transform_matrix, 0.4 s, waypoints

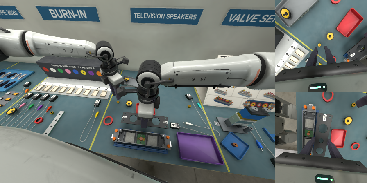R 343 53 88, 0 -1 -100, 98 17 0, 57. L 435 247 84, 0 -1 -100, -49 -87 1, 30. Base. Camera 145 25 497, 64 21 -74, 31 -95 0
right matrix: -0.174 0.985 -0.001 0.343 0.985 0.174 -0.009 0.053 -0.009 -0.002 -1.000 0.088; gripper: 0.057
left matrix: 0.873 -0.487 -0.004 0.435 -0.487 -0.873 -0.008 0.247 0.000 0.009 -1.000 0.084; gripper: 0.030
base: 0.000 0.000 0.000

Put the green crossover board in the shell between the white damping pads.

right matrix: -0.185 0.983 -0.003 0.344 0.983 0.185 0.000 0.062 0.000 -0.003 -1.000 0.084; gripper: 0.047
left matrix: 0.886 -0.465 0.002 0.440 -0.465 -0.886 0.002 0.253 0.001 -0.003 -1.000 0.085
